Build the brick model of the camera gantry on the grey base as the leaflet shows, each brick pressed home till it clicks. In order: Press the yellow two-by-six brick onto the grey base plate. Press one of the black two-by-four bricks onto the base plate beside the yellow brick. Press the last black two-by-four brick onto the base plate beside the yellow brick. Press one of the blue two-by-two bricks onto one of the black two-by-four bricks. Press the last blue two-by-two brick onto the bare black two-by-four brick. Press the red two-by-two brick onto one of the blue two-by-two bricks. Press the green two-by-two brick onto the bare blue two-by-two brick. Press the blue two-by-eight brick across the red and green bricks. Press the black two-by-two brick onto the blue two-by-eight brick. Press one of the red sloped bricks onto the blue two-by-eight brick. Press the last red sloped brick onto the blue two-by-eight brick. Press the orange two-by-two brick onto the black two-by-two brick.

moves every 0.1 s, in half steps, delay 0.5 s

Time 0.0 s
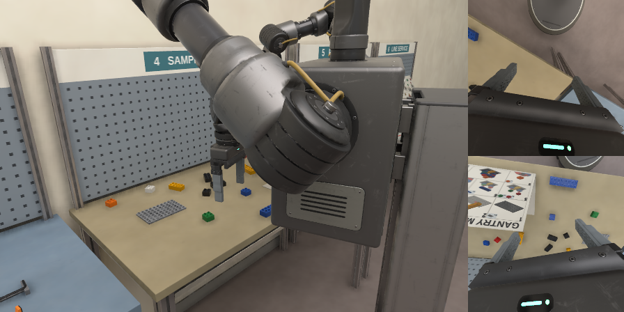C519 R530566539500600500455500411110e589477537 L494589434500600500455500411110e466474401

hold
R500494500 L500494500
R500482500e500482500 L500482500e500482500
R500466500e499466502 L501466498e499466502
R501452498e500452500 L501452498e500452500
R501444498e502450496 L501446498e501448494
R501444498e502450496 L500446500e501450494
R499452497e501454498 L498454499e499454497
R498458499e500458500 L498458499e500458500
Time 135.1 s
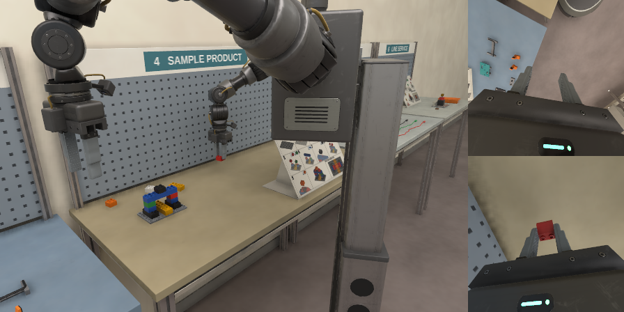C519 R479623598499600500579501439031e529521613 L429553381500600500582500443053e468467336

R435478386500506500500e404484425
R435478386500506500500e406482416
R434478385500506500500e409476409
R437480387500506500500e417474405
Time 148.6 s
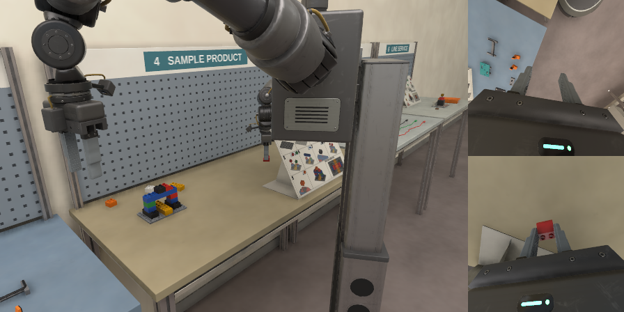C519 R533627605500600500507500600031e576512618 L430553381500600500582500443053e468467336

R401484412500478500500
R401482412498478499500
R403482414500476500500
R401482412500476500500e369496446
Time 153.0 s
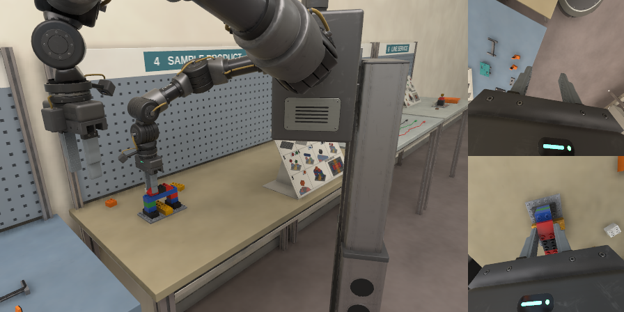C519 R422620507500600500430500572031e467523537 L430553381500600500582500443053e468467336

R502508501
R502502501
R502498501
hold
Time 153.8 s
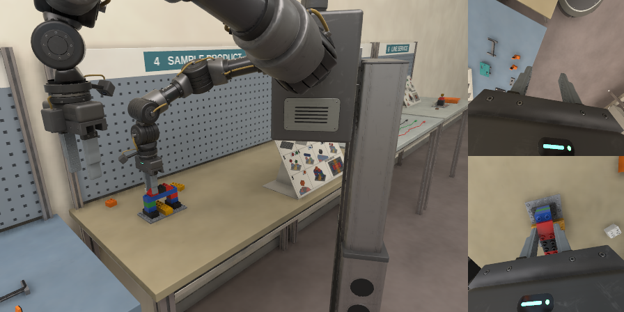C519 R422621507500600500430500571031e467523537 L429553381500600500582500443053e468467336

R500502500
R500506500500500500523
hold
R501504498
hold
R499500502
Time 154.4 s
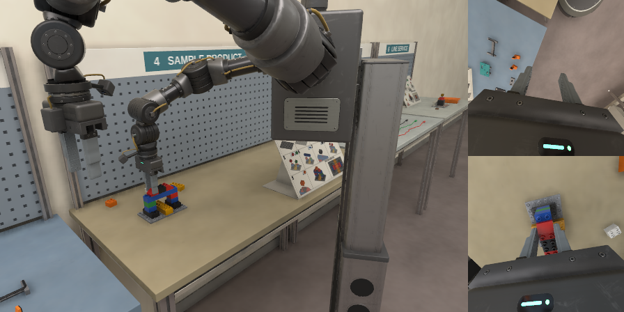C519 R422621507500600500430500571031e467523537 L429553381500600500582500443053e468467336

hold
R502498501
hold
hold
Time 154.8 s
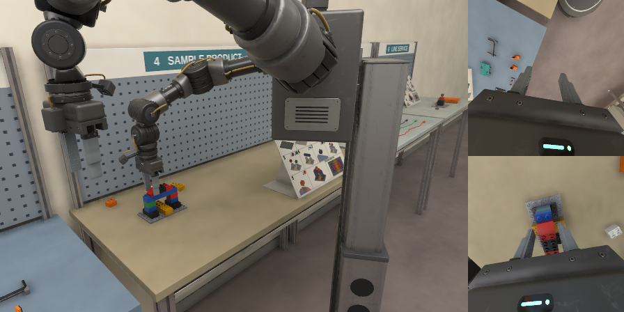C519 R422622506500600500429500571053e467523537 L430553381500600500582500443053e468467336

hold
R500500500500500500460
R500500500500500500460
R500500500500500500460
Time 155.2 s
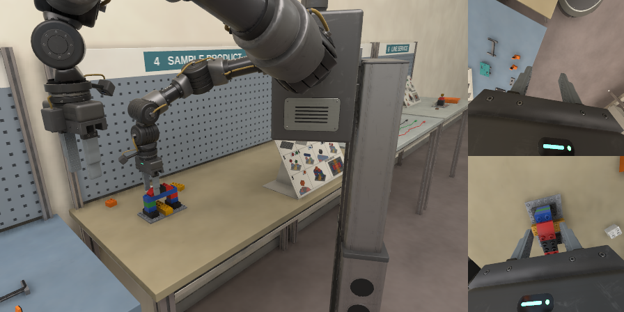C519 R422622507500600500429500571054e467523537 L430553381500600500582500443053e468467336

R502500501500500500460
hold
R500500500
R500498500
R500494500
R500492500
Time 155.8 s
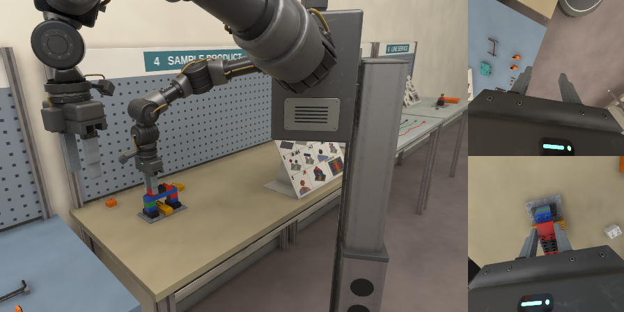C519 R422622507500600500430500571031e467523537 L429553381500600500582500443053e468467336

hold
hold
hold
R500504500
R500508500500500500523
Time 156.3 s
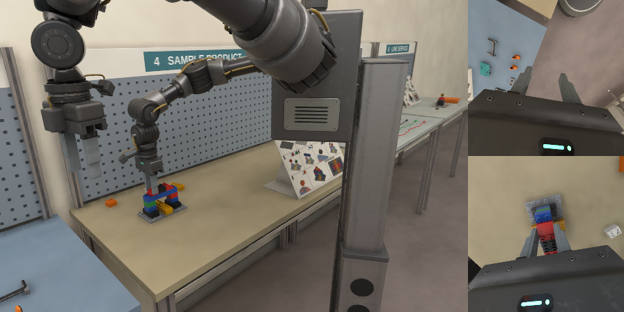C519 R422621507500600500430500571031e467523537 L429553381500600500582500443053e468467336

hold
R502500501
hold
hold
hold
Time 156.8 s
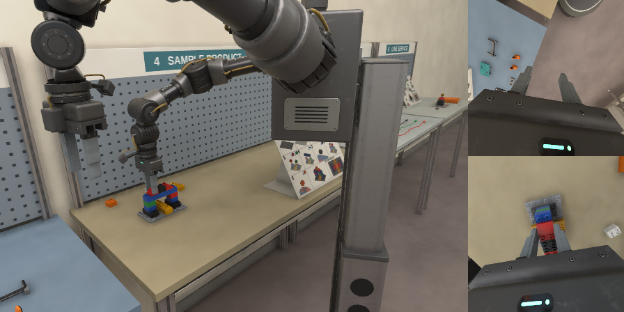C519 R422621507500600500430500571031e467523537 L429553381500600500582500443053e468467336

hold
hold
R500490500
R500476500
R500458500
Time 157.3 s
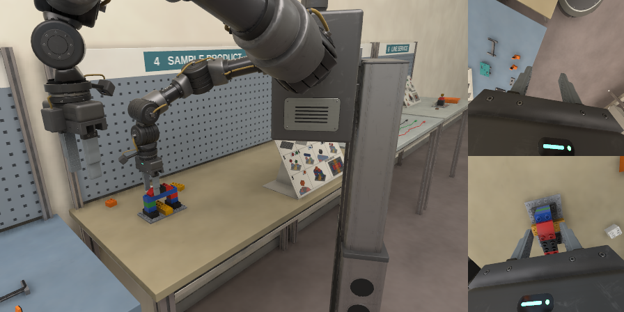C519 R422622507500600500430500571054e467523537 L429553381500600500582500443053e468467336

R500446500
R502450501
R500466500
R502484501
R500494500
R500500500
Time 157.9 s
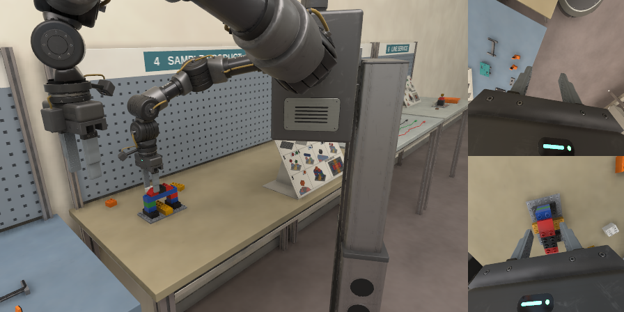C519 R422617507500600500429500571054e466520538 L429553381500600500582500443053e468467336

hold
hold
B500500503
B500500512
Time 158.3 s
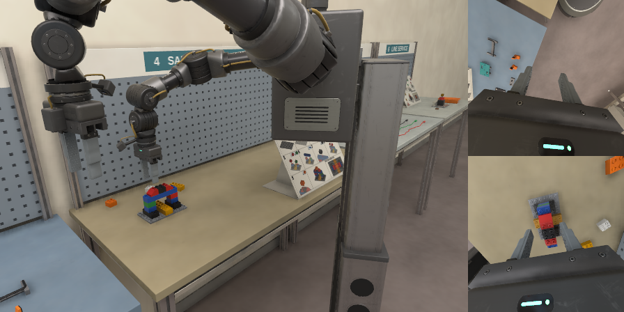C519 R422610507500600500430500571054e466515541 L430553381500600500582500443053e468467336

B500500525
L501500496 B500500537
R500498494 B500500549
R501498493 B500500558
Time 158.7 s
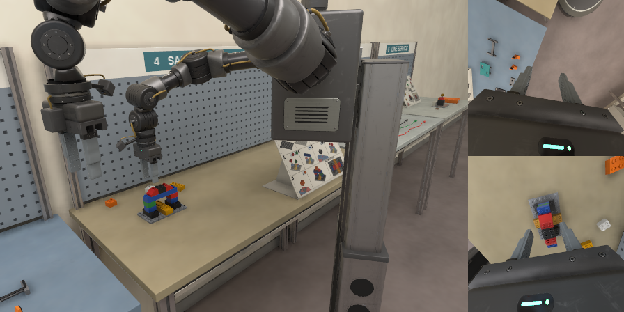C519 R422610507500600500430500571054e466515540 L429553381500600500582500443053e468467336

L504500496 B500500566
B500500571
R500500500 B500500577
B500500577
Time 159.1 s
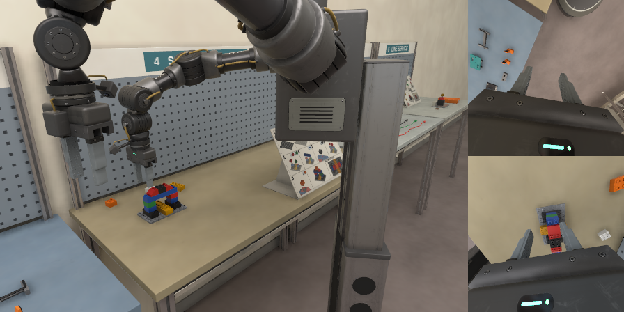C519 R418610495500600500424500565054e461515534 L436553370500600500587500450053e476467330

B500500578
B500500574
B500500568
B500500561
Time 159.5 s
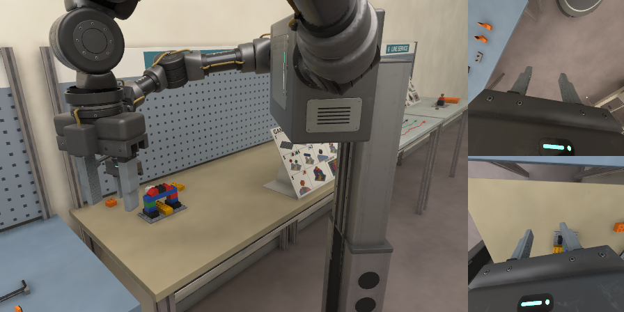C519 R413610465500600500412500548054e448515513 L456553346500600500595500469053e503467316

B500500552
R499500504 B500500542
R499500504 L497500503 B500500530
B500500518
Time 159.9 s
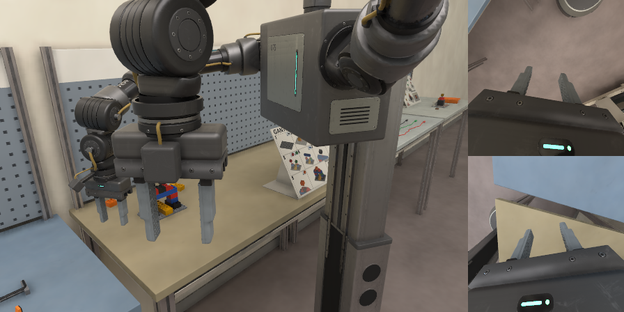C519 R415610431500600500404500527054e438515486 L484553326500600500600500491053e536467306

R497500503
R497500505 L495498503
hold
hold
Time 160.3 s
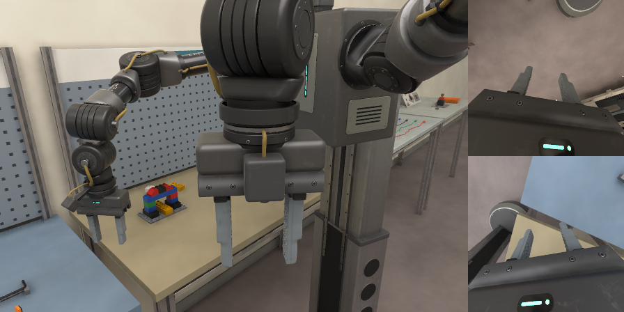C519 R421610411500600500401500513054e436515466 L504553316499600500600501505053e561467304

hold
hold
R497500507500500500536
R494500520
